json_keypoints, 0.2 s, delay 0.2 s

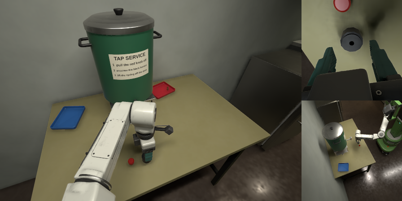R 818 78 65, 0 0 -100, 100 -7 0, 58. Base. Head -20 40. Camera 522 166 603, 72 -26 -64, -34 -94 0
{"arm": {"points": [818.7, 78.0, 185.3, 779.4, 80.8, 65.4, 857.4, 74.9, 65.1]}, "base": [0.0, 0.0, 0.000], "head": [-0.350, 0.700]}

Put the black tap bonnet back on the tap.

{"arm": {"points": [818.8, 78.1, 174.7, 779.7, 80.9, 54.7, 857.7, 74.9, 54.7]}, "base": [-0.1, -0.1, 0.000]}
